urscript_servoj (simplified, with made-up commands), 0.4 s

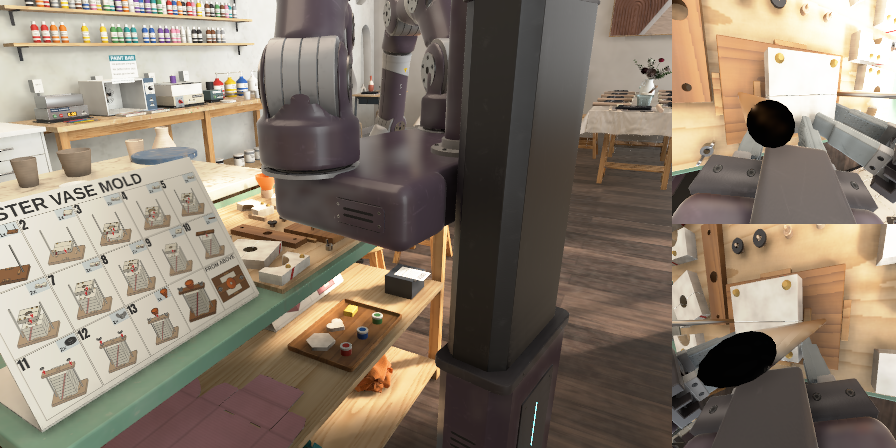R joints 35 36 47 83 64 34 -111, 409 -299 937, 26 43 -87, 32 -88 -35, 46. L joints -54 37 61 51 -64 7 119, 392 -221 935, 36 -32 -87, -2 -94 34, 45. Torso joints 851. Base. Camera -381 624 1307, 64 -69 -34, -74 -67 -3
right: servoj([0.6132, 0.6332, 0.8207, 1.4431, 1.1129, 0.5906, -1.9374])
right: rq_move(130)
left: servoj([-0.9349, 0.6494, 1.0619, 0.8819, -1.1230, 0.1159, 2.0789])
left: rq_move(132)
set_torso([0.851])
set_base([0.000, 0.000, 0.0000])

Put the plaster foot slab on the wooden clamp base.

right: servoj([0.6040, 0.6762, 0.8065, 1.4267, 1.0964, 0.6174, -1.9014])
right: rq_move(141)
left: servoj([-0.9176, 0.7034, 0.9590, 0.9485, -1.1075, 0.0676, 2.0395])
left: rq_move(141)
set_base([0.000, 0.000, -0.0005])
